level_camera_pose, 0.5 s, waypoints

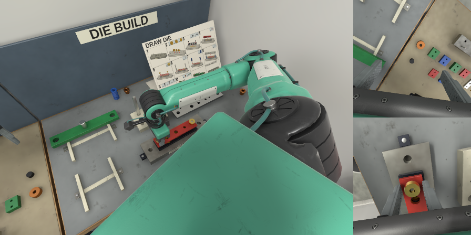R -70 605 351, 0 100 1, -52 -1 85, 38. L -494 432 195, 0 100 0, -57 0 -82, 110. Base. Head -47 53. Camera 685, 0 80 60, 100 0 0
R483651338500600501448499585038 L377608299500600500443500418110 B500500500 E500500

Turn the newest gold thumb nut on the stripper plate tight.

R483651338500600500400500494038 E501500
